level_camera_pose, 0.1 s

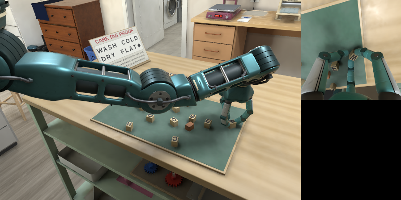R 235 459 554, 0 100 0, 27 0 -96, 22, tips 0 -16 151, 17 10 152, -18 11 152. Base. Camera 494, -3 55 83, 100 6 0
R559615389500600500527500404022t500500500i500500500m500500500 B500500500

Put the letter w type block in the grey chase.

R559611388500600500527500404007i495498498m505498498
